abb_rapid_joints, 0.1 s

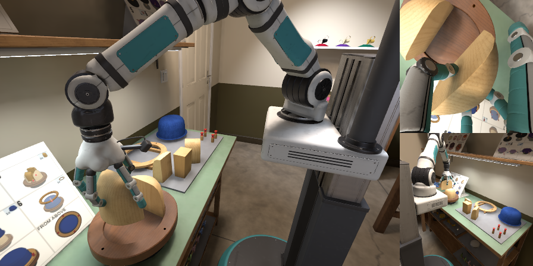R joints -45 43 82 0 55 -24, 504 442 1013, 0 0 -100, 37 93 0, 49, tips 0 -33 146, 94 -30 144, 18 26 146, -19 27 146, -100 -33 140. Torso joints 767. Base. Camera 167 740 1349, 30 -86 -40, -94 -34 2
MoveAbsJ [-44.8,42.9,81.9,0.0,55.1,-23.7], vmax, fine, tool0;
g_MoveTo 48.6;
Set_thumb [0.0,-32.6,146.1];
Set_index [93.7,-30.4,143.6];
Set_middle [18.4,25.7,145.8];
Set_ring [-18.8,26.8,145.7];
Set_little [-99.9,-32.5,140.0];
Set_torso [766.5];
Set_base [0.0,0.0,0.0];

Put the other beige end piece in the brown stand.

MoveAbsJ [-44.8,45.5,82.5,0.0,51.7,-23.8], vmax, fine, tool0;
g_MoveTo 33.7;
Set_thumb [0.0,-9.6,135.2];
Set_index [93.5,-30.3,143.7];
Set_middle [13.6,7.0,137.8];
Set_ring [-13.2,8.0,137.8];
Set_little [-100.5,-32.7,139.7];
Set_base [-0.1,0.1,0.0];
